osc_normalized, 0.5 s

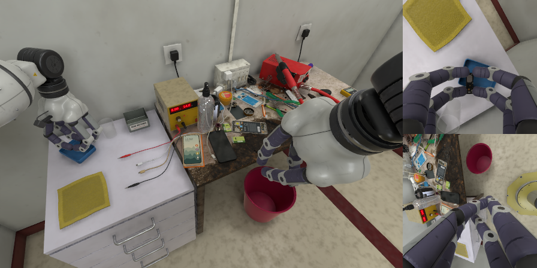R 457 99 982, 38 14 -91, -83 -39 -40, 0, tips 30 38 224, 29 59 252, -29 15 248, -29 -15 248. L 609 809 770, -16 1 -99, 6 100 0, 6, tips 29 18 208, 29 -13 206, -29 -20 210, -29 20 210. Camera 146 267 1400, 68 6 -73, 10 -99 1

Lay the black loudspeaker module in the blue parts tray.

[0.000, 0.001, 0.000, 0.000, 0.000, 0.001, 1.00, 0.000, 0.002, 0.006, 0.000, 0.013, -0.010, 0.000, 0.000, 0.000, 0.000, 0.000, 0.000, -0.028, 0.211, -0.147, 0.028, -0.034, -0.236, 1.00, 0.000, -0.096, -0.051, 0.000, 0.136, -0.078, 0.000, 0.127, -0.081, 0.000, -0.129, -0.079]
